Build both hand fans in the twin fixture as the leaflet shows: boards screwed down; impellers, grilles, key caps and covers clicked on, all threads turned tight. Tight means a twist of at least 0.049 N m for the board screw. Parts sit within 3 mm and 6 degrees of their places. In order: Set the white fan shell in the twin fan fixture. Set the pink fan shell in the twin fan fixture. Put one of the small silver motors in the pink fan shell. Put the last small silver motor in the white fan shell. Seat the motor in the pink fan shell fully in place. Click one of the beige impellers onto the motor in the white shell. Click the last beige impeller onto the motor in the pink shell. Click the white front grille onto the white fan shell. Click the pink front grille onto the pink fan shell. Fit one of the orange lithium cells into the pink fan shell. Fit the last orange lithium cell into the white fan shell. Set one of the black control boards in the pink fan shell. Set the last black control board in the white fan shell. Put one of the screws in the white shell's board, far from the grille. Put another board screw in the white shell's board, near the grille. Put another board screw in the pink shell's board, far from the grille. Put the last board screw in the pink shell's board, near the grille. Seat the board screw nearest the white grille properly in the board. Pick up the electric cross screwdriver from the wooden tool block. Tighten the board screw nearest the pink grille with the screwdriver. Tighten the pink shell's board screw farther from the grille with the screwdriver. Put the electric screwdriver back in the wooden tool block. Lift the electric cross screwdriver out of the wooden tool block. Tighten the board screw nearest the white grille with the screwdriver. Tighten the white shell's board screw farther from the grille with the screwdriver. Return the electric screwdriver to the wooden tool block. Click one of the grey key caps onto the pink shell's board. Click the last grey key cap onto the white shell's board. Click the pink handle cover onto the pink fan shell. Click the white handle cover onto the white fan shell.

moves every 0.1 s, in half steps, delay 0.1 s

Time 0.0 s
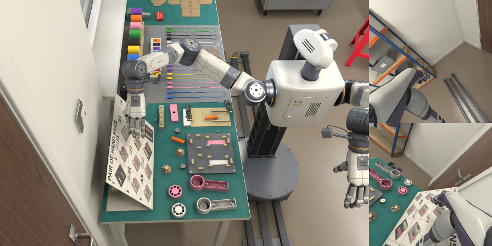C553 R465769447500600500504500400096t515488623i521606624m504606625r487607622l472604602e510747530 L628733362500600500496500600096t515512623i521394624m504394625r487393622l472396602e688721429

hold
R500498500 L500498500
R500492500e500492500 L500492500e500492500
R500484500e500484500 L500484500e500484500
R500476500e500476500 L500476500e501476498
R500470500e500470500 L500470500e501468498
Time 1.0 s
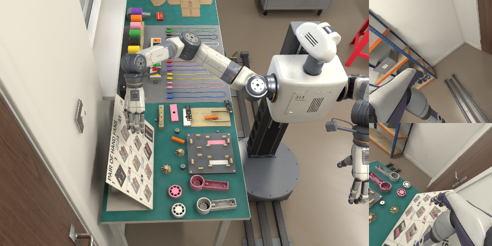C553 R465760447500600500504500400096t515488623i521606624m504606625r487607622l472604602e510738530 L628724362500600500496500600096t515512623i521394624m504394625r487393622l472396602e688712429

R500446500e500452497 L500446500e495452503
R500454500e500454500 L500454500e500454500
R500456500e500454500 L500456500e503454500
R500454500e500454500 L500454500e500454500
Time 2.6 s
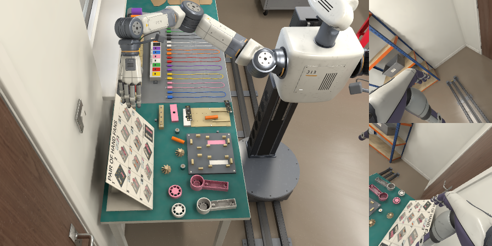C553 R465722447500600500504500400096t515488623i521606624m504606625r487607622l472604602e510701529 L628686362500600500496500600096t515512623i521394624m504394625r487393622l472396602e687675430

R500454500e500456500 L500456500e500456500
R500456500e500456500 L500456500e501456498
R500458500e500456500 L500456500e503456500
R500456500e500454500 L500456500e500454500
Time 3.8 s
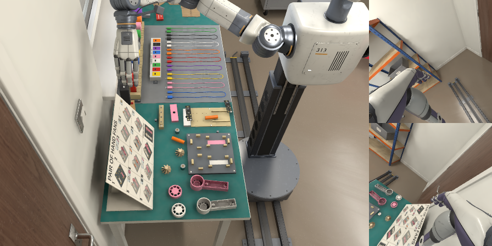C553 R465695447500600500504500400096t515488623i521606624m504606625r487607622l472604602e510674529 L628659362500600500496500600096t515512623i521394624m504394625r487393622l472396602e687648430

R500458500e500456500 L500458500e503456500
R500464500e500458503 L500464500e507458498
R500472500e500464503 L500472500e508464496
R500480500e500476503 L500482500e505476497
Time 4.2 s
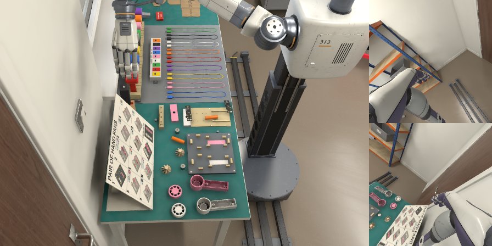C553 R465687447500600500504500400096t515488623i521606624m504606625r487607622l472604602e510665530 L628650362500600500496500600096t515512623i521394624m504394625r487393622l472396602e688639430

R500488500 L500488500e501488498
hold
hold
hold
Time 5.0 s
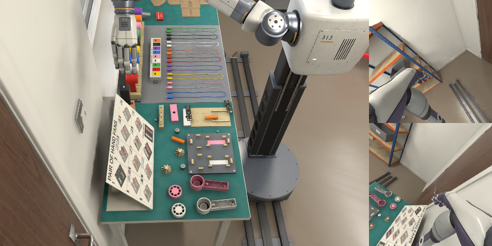C553 R464684449500600500503500400096t515488623i521606624m504606625r487607622l472604602e511662531 L626647362500600500497500600096t515512623i521394624m504394625r487393622l472396602e687636428

B519501443
B522502434
B524502428
B524503426
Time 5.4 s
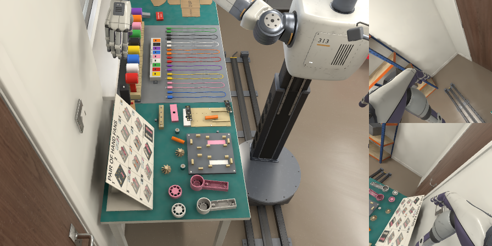C553 R457684469500600500488500401096t515488623i521606624m504606625r487607622l472604602e515662543 L603648359500600500512500599096t515512623i521394624m504394625r487393622l472396602e674636414

B523505428
B521506433
B518506442
B514506454
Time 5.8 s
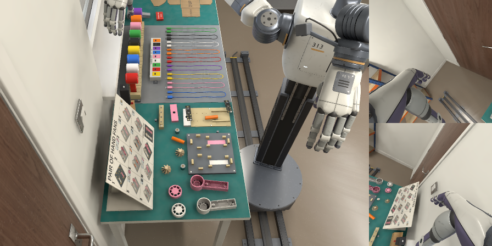C553 R454684498500600500467500405096t515488623i521606624m504606625r487607622l472604602e526662558 L574648359500600500533500595096t515512623i521394624m504394625r487393622l472396602e655636399

B509504470
B504502486
hold
hold
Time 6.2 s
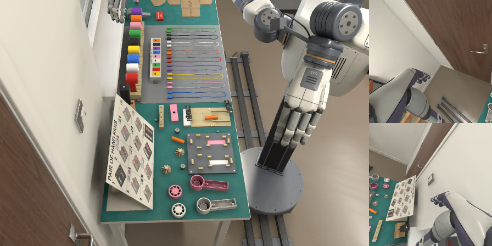C553 R455684511500600500458500409096t515488623i521606624m504606625r487607622l472604602e533662564 L561648361500600500542500591096t515512623i521394624m504394625r487393622l472396602e646636393

hold
hold
hold
hold
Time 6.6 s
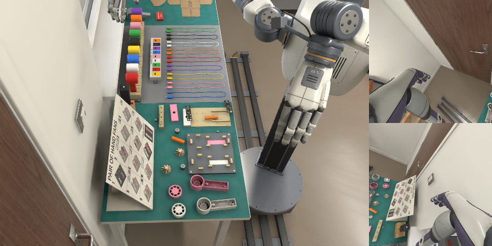C553 R455684511500600500459500409096t515488623i521606624m504606625r487607622l472604602e533662564 L562647362500600500542500591096t515512623i521394624m504394625r487393622l472396602e646636393

R500502497
R497504487499494502500
R493510471499488504500
R488516449498482509500e479502485
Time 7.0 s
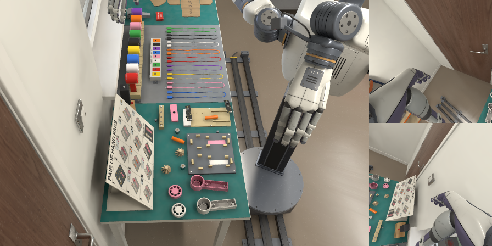C553 R455684510500600500459500409096t515488623i521606624m504606625r487607622l472604602e533662564 L562648361500600500542500591096t515512623i521394624m504394625r487393622l472396602e646636393

R484524428496476512500e472502480
R484532409494468513500e465506474
R486540391492462516500e457512467
R490546376489458520500e454516462
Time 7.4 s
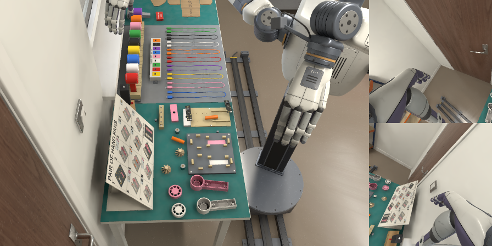C553 R452689497493600497475495403096t515488623i521606624m504606625r487607622l472604602e527663560 L562648362500600500542500591096t515512623i521394624m504394625r487393622l472396602e646636393

R496556360486454520500e449524455
R506566344482452522500e444530449
R517574333478452524500e442536442
R531580326474452523500e444544439
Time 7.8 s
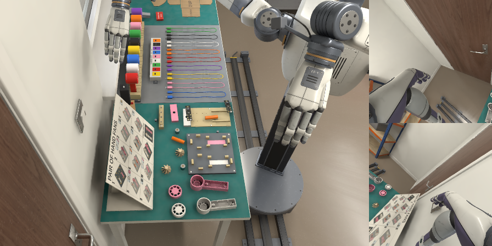C553 R451699469482597484507485401096t515488623i521606624m504606625r487607622l472604602e517668551 L562647362500600500542500591096t515512623i521394624m504394625r487393622l472396602e646636393

R546588321471452523500e442554429
R560594322468456523500e449562430
R577600323465460523500e453574425
R592602330462466521500
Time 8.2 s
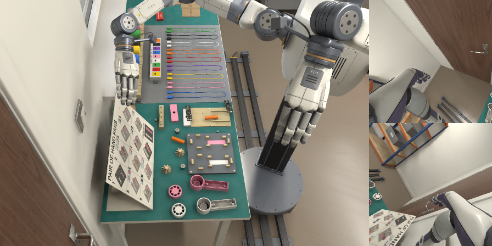C553 R459716433477589460541471414096t515488623i521606624m504606625r487607622l472604602e506678537 L562648361500600500542500591096t515512623i521394624m504394625r487393622l472396602e646636393

R606606339464474519500
R619610351465480518500
R629606368469488516500
R639608384473494514500
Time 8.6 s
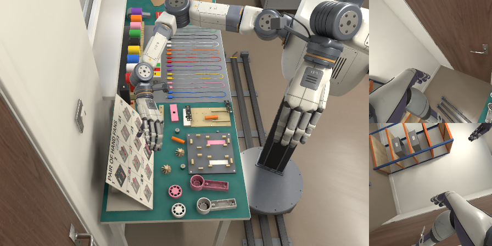C553 R479737400476572435561460432096t515488623i521606624m504606625r487607622l472604602e499695522 L561648361500600500542500591096t515512623i521394624m504394625r487393622l472396602e646636393

R645606401477500512500
R645602417484506510500
R638590432491514508500
R624570443497520503500e555614449
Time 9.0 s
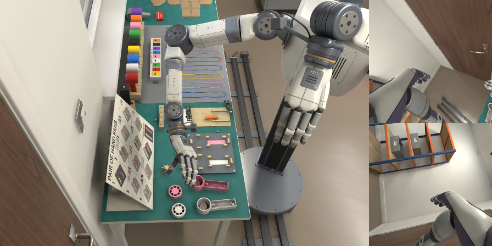C553 R507757379471560425565455439096t515488623i521606624m504606625r487607622l472604602e502719508 L561648361500600500542500591096t515512623i521394624m504394625r487393622l472396602e646636393

R599550454504528498500e565612455
R572538463512534492500e574606460
R543526476519538487500e574590463
R516516490522540479500e572574469
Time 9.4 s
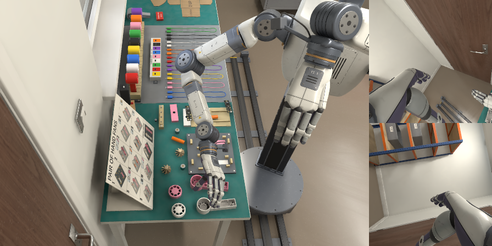C553 R527769369459562433553456428096t515488623i521606624m504606625r487607622l472604602e515741499 L562648361500600500542500591096t515512623i521394624m504394625r487393622l472396602e646636393

R505518504527538473500e571566473
R500518513530534470500e569556476
R501520524531528468500e565548478
R508524532532522467500e562542481
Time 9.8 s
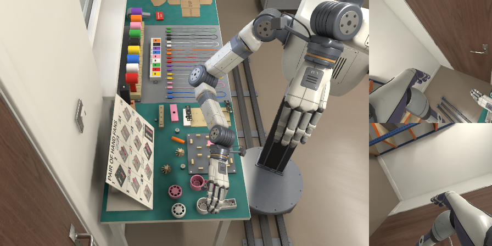C553 R529773370457579456525464410096t515488623i521606624m504606625r487607622l472604602e528754493 L562648361500600500542500591096t515512623i521394624m504394625r487393622l472396602e646636393

R514524537531516466500e559536484
R521522538529512467500e557530484
R525522539525508469500e553526486
R527520537523504472500e547522490
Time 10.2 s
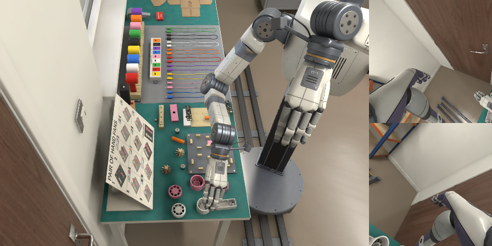C553 R532778378473594479507480402096t515488623i521606624m504606625r487607622l472604602e541761490 L562648361500600500542500591096t515512623i521394624m504394625r487393622l472396602e646636393

R525516536521502474500e542518490
R525512533519500477500e536514491
R523510529515498481500e529512493
R519506521510498485500e523508493
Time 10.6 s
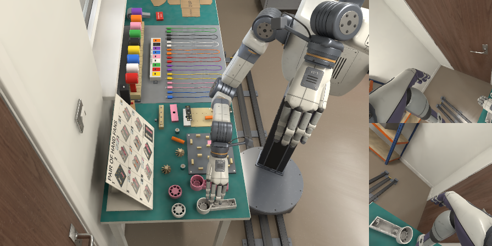C553 R538782386491599494503494400096t515488623i521606624m504606625r487607622l472604602e549765488 L562648361500600500542500591096t515512623i521394624m504394625r487393622l472396602e646636393

R513504516507498488500e517506495
R508502509e511502496
R503502505503500497500
hold
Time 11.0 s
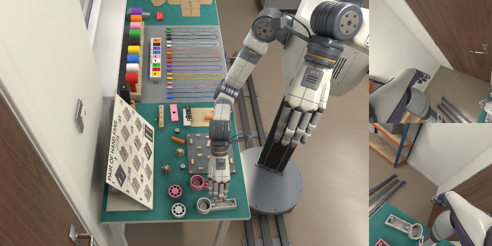C553 R542783389500600499504499400096t515488623i521606624m504606625r487607622l472604602e553767487 L562648361500600500542500591096t515512623i521394624m504394625r487393622l472396602e646636393

hold
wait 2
Ri501500500r500495501
Rm501500500r500472499l501485506
Ri502500500m502500500r501440477l505454502
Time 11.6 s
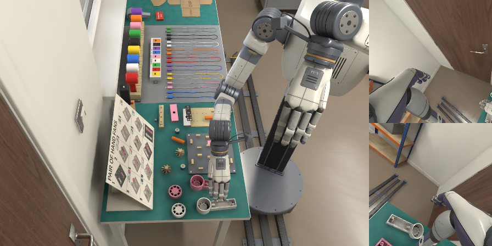C553 R542783390500600500504500400096t515488623i521606624m504606625r487606622l472604602e553767487 L562648361500600500542500591096t515512623i521394624m504394625r487393622l472396602e646636393

Rr502441452l507436478
Rr504465447l506452454
Rr502491466l504479458
Rl501499476
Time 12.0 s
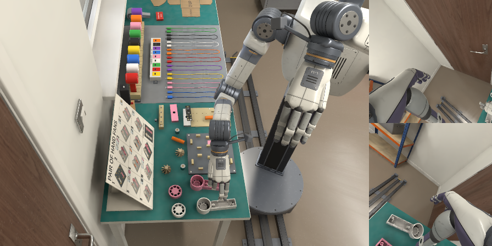C553 R542783390500600500504500400096t515488623i523606624m506606625r490540579l478540584e553767487 L562648361500600500542500591096t515512623i521394624m504394625r487393622l472396602e646636393

Rr500500497l501500495
R501506498t500509501i501487501m500491500l501501497
R503522500500498500500t500512501i501485501m500488500l500501498
R506542499500496500500t500513501i500487500m500488500l500501498
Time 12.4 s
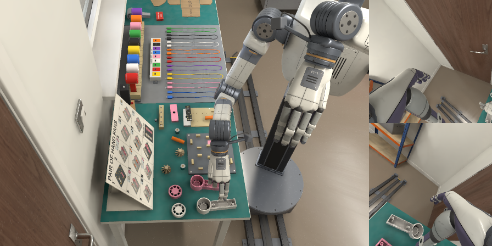C553 R542784390500600500504500400096t515489623i523603625m506605625r490540567l479538562e553767487 L562648361500600500542500591096t515512623i521394624m504394625r487393622l472396602e646636393

R507562501500496500500t500512500i500489500m500488500
R508572499500496500500t500513500i500489500m500488500
R510576500500494500500t500511500i500494500m500488500
R510576500499494502500t500505500i500496500m500495500
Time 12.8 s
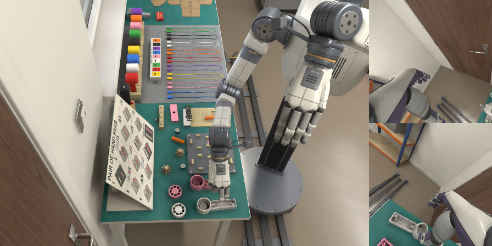C553 R543795390500600500506500400065t515506624i524585625m506588625r490540566l479539560e555768490 L562648361500600500542500591096t515512623i521394624m504394625r487393622l472396602e646636393

R510578500499494502500
R508572499500496500500t501512499i499492500m500495499r500500498l500500499
R506558499500496500500t500502500i500498500m500498500r500500499l501500500
R506540499t501514498i500493499m500492498r500500498l500500498
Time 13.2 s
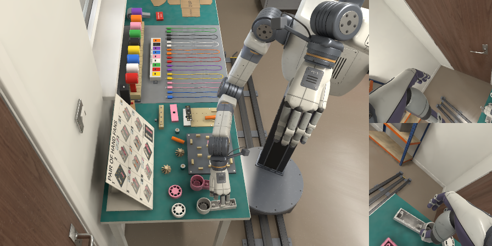C553 R545810390500600500510500401053t515513624i524580625m506582625r490540566l479539559e557769493 L562648361500600500542500591096t515512623i521394624m504394625r487393622l472396602e646636393

R503520500t499495500i500503500m501501500r500500501l500500501
hold
hold
hold
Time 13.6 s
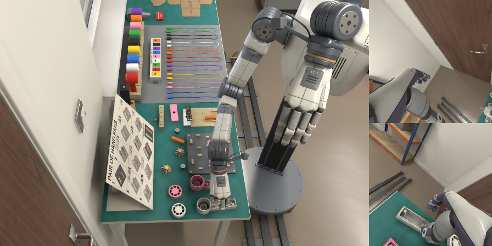C553 R546815389500600500511500401047t515517624i523578625m506579625r490540566l478539560e558769493 L562648361500600500542500591096t515512623i521394624m504394625r487393622l472396602e646636393

R500518500
R502540501
R502560501
R502562501500498500500
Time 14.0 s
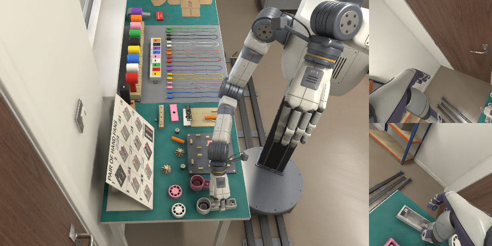C553 R546819389500600500511500401052t515513624i523580625m507580625r490540566l478539560e558769493 L562648361500600500542500591096t515512623i521394624m504394625r487393622l472396602e646636393

R500552500
R500536500
R501518498
hold
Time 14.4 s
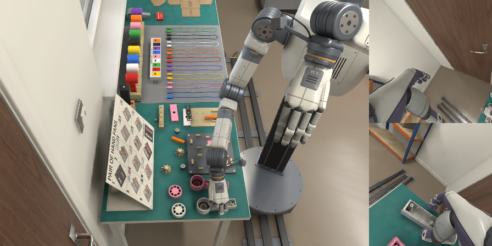C553 R546829390500600500512500401052t515513624i523580625m507580625r490540566l478539560e559769492 L562648361500600500542500591096t515512623i521394624m504394625r487393622l472396602e646636393

R500500500
Rt500506500i500495500m500496500
hold
Ri500495500m500496500
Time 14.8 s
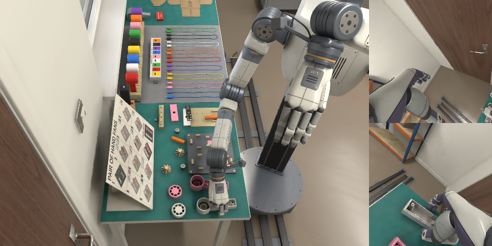C553 R546830390500600500512500401048t515515624i523578625m507579625r490540566l478539560e559769492 L562648361500600500542500591096t515512623i521394624m504394625r487393622l472396602e646636393

Rt500504500i500495500m500496500
Rt500503500i500495500m500496500
Rt500503500i500495500m500496500
Rt500503500i500495500m500496500
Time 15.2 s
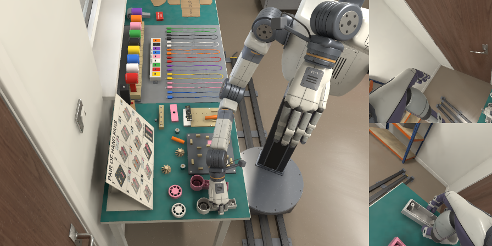C553 R546830390500600500512500401037t515520624i523571626m507573625r490540566l478539560e559769492 L562648361500600500542500591096t515512623i521394624m504394625r487393622l472396602e646636393

Rt500503500i500495500m500496500
Rt500499500i500499499m500496500
Rm500496500
Ri500501500m500496501
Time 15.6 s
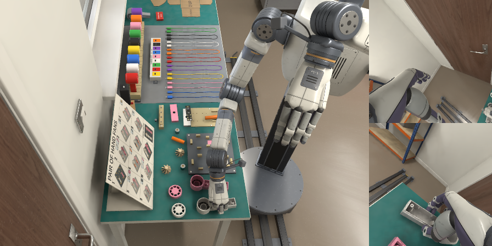C553 R546830390500600500512500401034t515520624i523569625m507569625r490540566l478539560e559769492 L562648361500600500542500591096t515512623i521394624m504394625r487393622l472396602e646636393

Rt501505500i500498500m499500500l501500499
Rt501514497i500494499m499497498r500500498l501500498
Rt502522495i499490498m499493497r500500497l501500497
Rt502522494i499490497m500491496
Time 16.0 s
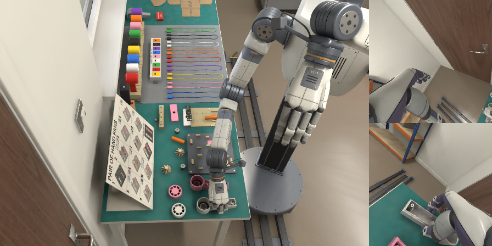C553 R546830390500600500512500401031t515522624i524568625m506569625r490540565l479539559e559769492 L562648361500600500542500591096t515512623i521394624m504394625r487393622l472396602e646636393

Ri499488497m500490497r500500497l501500497
Rr500500497
Rt501520495l501500498
Ri498489497r500500497l500500498
hold
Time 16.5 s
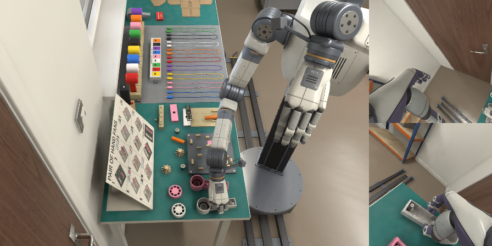C553 R546830390500600500512500401030t515523624i524567625m506568625r490540561l479539555e559769492 L562648361500600500542500591096t515512623i521394624m504394625r487393622l472396602e646636393

R500492500r500501497l500500498
R500476503
R500458516500502500500r500501498l500501498
R500450538
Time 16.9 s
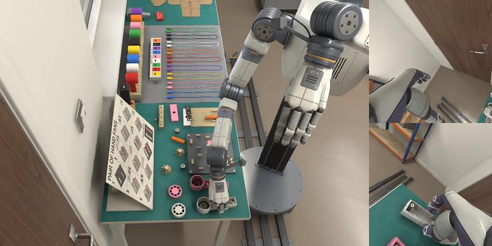C553 R546827390500600500512500401030t514523624i524567625m506568625r490540558l479539553e559769492 L562648361500600500542500591096t515512623i521394624m504394625r487393622l472396602e646636393

R497446564500504500500
R495446586500504500500r499501499l500501499
R496456600500504500500
R495474607501504498500
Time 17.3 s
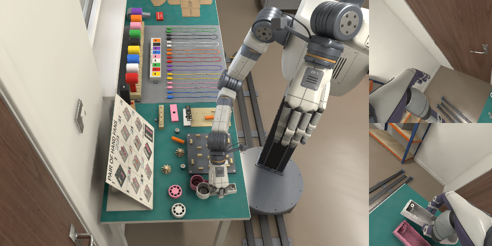C553 R545816403500600500510500400030t514523624i524567625m506568625r490541557l478541551e558769505 L562648361500600500542500591096t515512623i521394624m504394625r487393622l472396602e646636393

R496490610503504500500m500490496r500502499l500501499
R494502609502504501500
R495514607500504500500
R495524604500504500500
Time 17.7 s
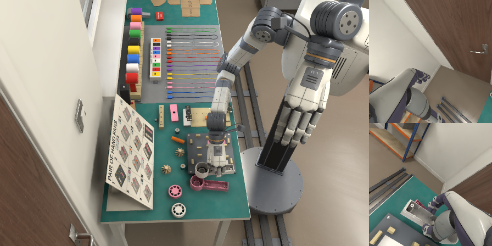C553 R544814425499600500507500400030t514523624i524567625m507568625r490543556l478542551e559764526 L562648361500600500542500591096t515512623i521394624m504394625r487393622l472396602e646636393

R496528587500504500500
R497528557
R497524529
R500514510
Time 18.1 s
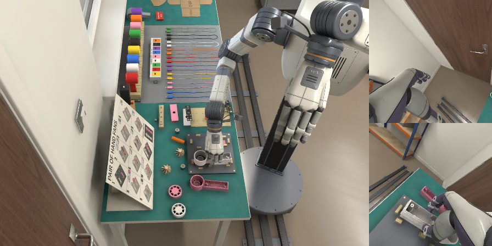C553 R544820440499600500504500400030t514523624i524567625m507568625r490543556l478542550e561757542 L562647362500600500542500591096t515512623i521394624m504394625r487393622l472396602e646636393

hold
hold
hold
R501510498500504500500
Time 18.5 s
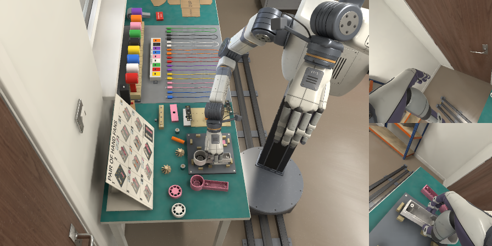C553 R544821441499600500505500400030t514523624i524567625m507568625r490543556l478542550e561756543 L562648361500600500542500591096t515512623i521394624m504394625r487393622l472396602e646636393

R504520498500506500500
R504526498502506501500
R501522498
R500520500500502500500
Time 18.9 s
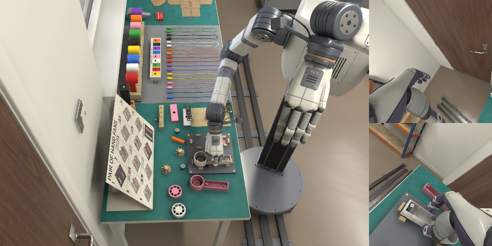C553 R544824441499600500501500400030t514523624i524567625m507568625r490543556l478542550e563758542 L562648361500600500542500591096t515512623i521394624m504394625r487393622l472396602e646636393

R500518500t503521494e509506495
R500512500
hold
hold
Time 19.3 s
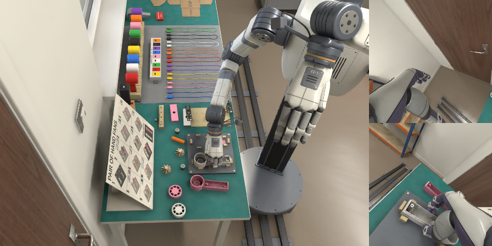C553 R544827441499600500501500400030t515523624i524567625m507568625r490543556l478542550e565759541 L562647362500600500542500591096t515512623i521394624m504394625r487393622l472396602e646636393

hold
R500502500
R500500500t502516497i499492499m499493498
Rt501506499i500497499m500498499
Rt500499500i500501500m500501500
Rt500497500i500503500m500503500
Rt500495500i500505500m500505500
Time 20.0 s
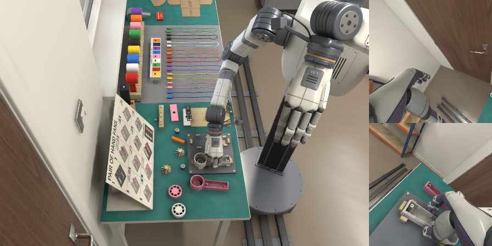C553 R544827441499600500501500400033t514521624i524568625m507569625r490543556l478542550e565759541 L562648361500600500542500591096t515512623i521394624m504394625r487393622l472396602e646636393

Rt500494500i500509500m500509500r500498504l501498504
Rt501496500m500507500r500499504l500499503
Rt501499500r500498507l501498506
Rr500500504l500499503
